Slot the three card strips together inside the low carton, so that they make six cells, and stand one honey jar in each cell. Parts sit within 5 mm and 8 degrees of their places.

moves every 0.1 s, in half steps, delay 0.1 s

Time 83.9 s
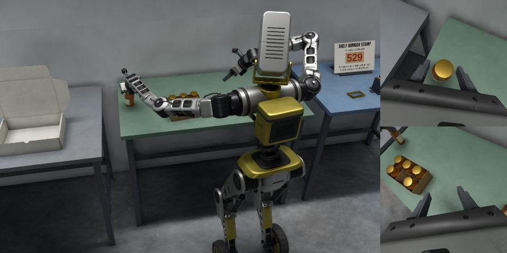C537 R552748695444577531549500587065e653687678 L413774698474570566593500536065e470739603

hold
hold
L500500500
hold
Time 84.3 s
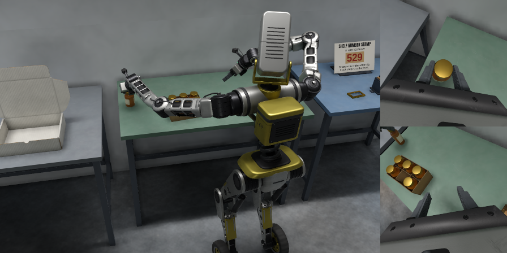C537 R552748695444577531549500587065e653687678 L413774698474570566593500536043e470739603

hold
L500470500
L500438500
L504406501
L513398494500502500500
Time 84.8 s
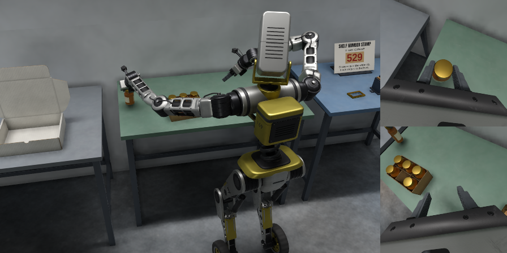C537 R552749695444577531549500587065e653687678 L413769698475571566593500536043e469736603

L534402489500504500500
L558418481500508500500
L582444473502512501500
L598470466502514501500
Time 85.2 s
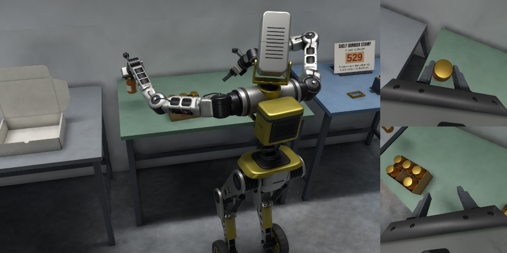C537 R552749695444577531549500587065e653687678 L420749695476571566594500533043e466731598

L607490465501516498500
L609496464499516497500
L608500463500516500500
L611500462500516500500
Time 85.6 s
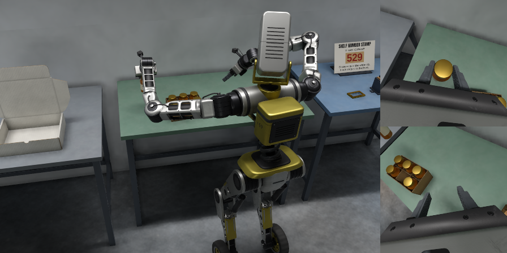C537 R552749695444577531549500587065e653687678 L442745688483570569597500523043e463733584

L611500462501516498500
L611500462501514498500
L609500464500516500500
L609498464500516500500
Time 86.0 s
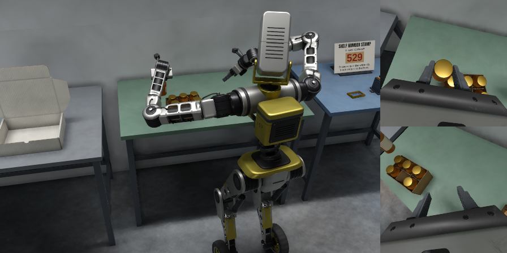C537 R552749695444577531549500587065e653687678 L465745680491570571599501513043e462731574

L608498463498516499500
L602500464500514500500
L583500471501512498500
L562500478501510498500
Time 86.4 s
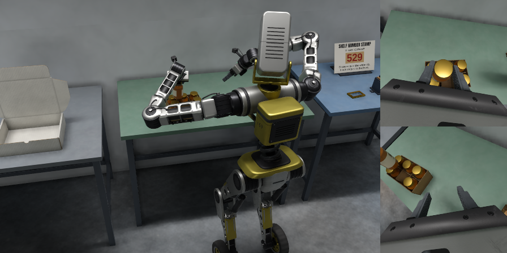C537 R552748695444577531549500587065e653687678 L488745673498571571600501502043e461731572

L536498488
hold
hold
hold
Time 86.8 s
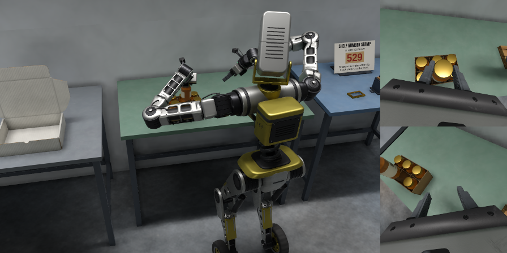C537 R552748695444577531549500587065e653687678 L497745670501570571600501497043e462731572

hold
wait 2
L503524499
L506546499
L503548499
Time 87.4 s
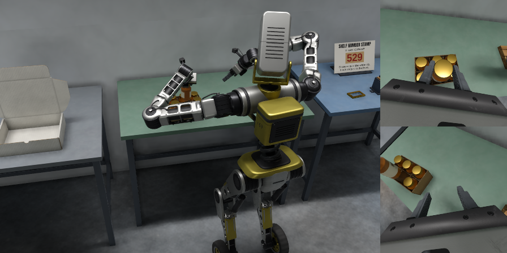C537 R552748695444577531549500587065e653687678 L497747670501570571600501497043e462732572

L500538500
L500538500
L501540498
L499548497
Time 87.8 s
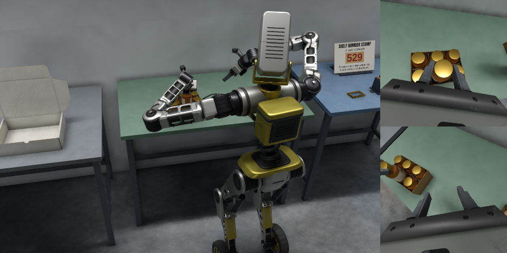C537 R552748695444577531549500587065e653687678 L497757670502570571600501497043e462734569

L499558497
L500552500
L500540500
L501530498
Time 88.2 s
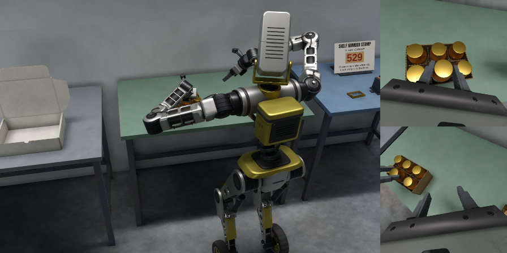C537 R552748695444577531549500587065e653687678 L497768670502570571600501497043e463736567

L501522498
L501512498
hold
hold
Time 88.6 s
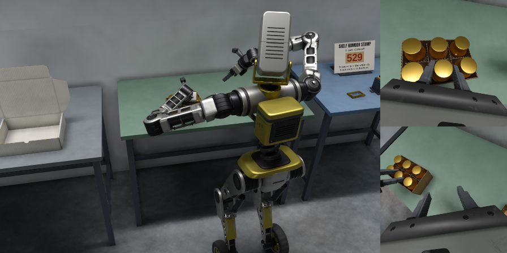C537 R552748694444577531549500587065e653687678 L497773670501570572600501497043e463738566

L500504500498500499510
L500504500498500499508
L500502500
hold
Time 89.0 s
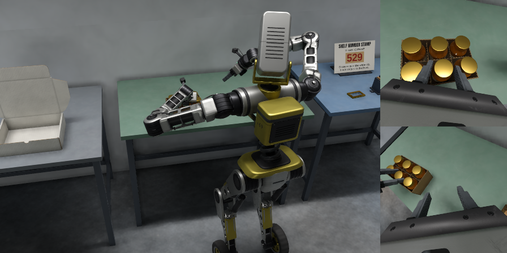C537 R552749695444577531549500587065e653687678 L497773670502570571600500497051e463738566

L500482500
L498454499
L482436498500496500514
L454436494498486499500
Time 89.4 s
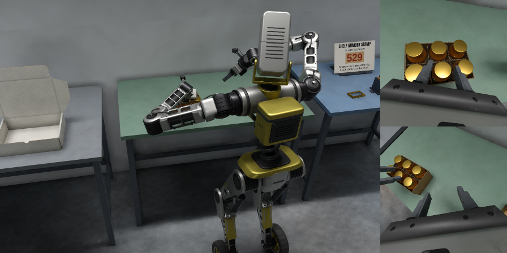C537 R552748695444577531549500587065e653687678 L497767670502570571600500498053e463736567

L423450490497478498500
L400466485496472499500
L387474483496468499500
L385476482496466499500
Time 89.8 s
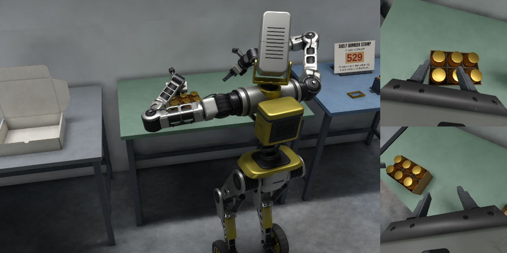C537 R552748694444577531549500587065e653687678 L479757667490572569599500515065e462728562

L387478483496466499500
L388478482496466499500
L388478482496468499500
L389478480496468499500
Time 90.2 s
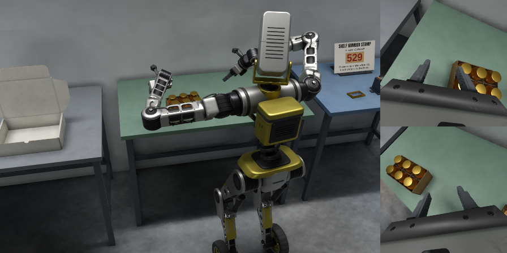C537 R552748695444577531549500587065e653687678 L454752663474575561592499539065e462723558

L401482483497470498500
L422486487497476498500
L451490492497486501500
L479494496499494502500
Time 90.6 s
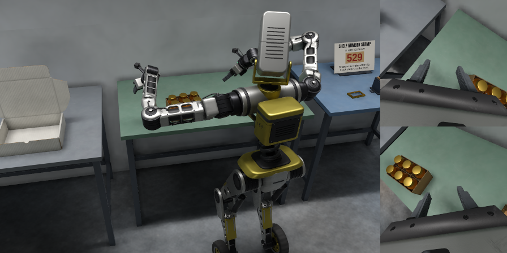C537 R552748695444577531549500587065e653687678 L435749659465577554583499556065e462724560

hold
hold
hold
hold
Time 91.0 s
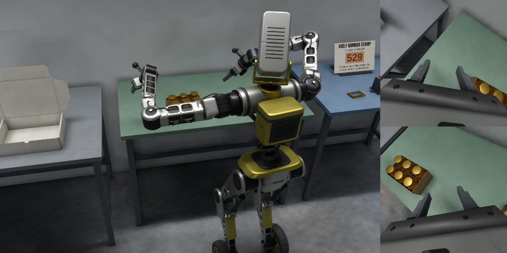C537 R552748695444577531549500587065e653687678 L434748659463577553582500557065e462724560

hold
hold
hold
hold
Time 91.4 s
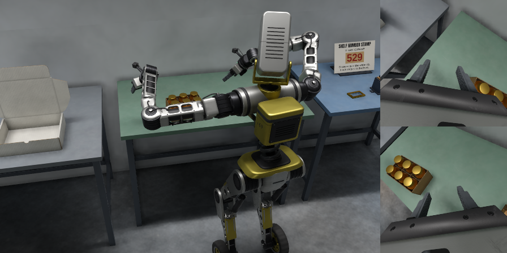C537 R552748695444577531549500587065e653687678 L434748659463577553582500557065e462724560

done
